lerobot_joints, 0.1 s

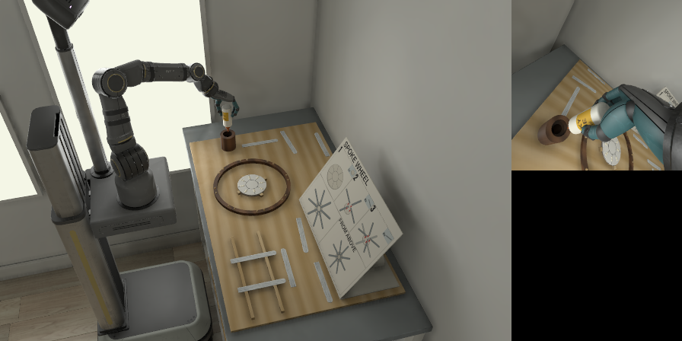R joints 65 -22 97 111 -9 41 54, 427 223 188, 0 -1 -100, 98 -21 0, 28, tips 13 18 104, 17 59 106, 4 59 105. Torso joints 521. Base. Camera 199 -1287 1330, 16 71 -69, 97 -23 -2
{"j1.pos": 65.5, "j2.pos": -21.8, "j3.pos": 96.7, "j4.pos": 111.2, "j5.pos": -8.5, "j6.pos": 40.8, "j7.pos": 54.1, "grip.pos": 35, "thumb_x.pos": 12.8, "thumb_y.pos": 18.2, "thumb_z.pos": 104.4, "index_x.pos": 17.1, "index_y.pos": 59.3, "index_z.pos": 105.6, "middle_x.pos": 4.0, "middle_y.pos": 58.7, "middle_z.pos": 105.4, "t1.pos": 520.6, "forward.pos": 0.0, "left.pos": 0.0, "turn_left.pos": 0.0}

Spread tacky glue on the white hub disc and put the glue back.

{"j1.pos": 70.7, "j2.pos": -24.9, "j3.pos": 103.4, "j4.pos": 113.8, "j5.pos": -5.6, "j6.pos": 34.5, "j7.pos": 53.7, "grip.pos": 16, "thumb_x.pos": 13.7, "thumb_y.pos": 28.2, "thumb_z.pos": 102.5, "index_x.pos": 17.2, "index_y.pos": 51.4, "index_z.pos": 104.2, "middle_x.pos": 3.4, "middle_y.pos": 55.6, "middle_z.pos": 104.0, "t1.pos": 520.6, "forward.pos": 0.0, "left.pos": 0.0, "turn_left.pos": 0.0}
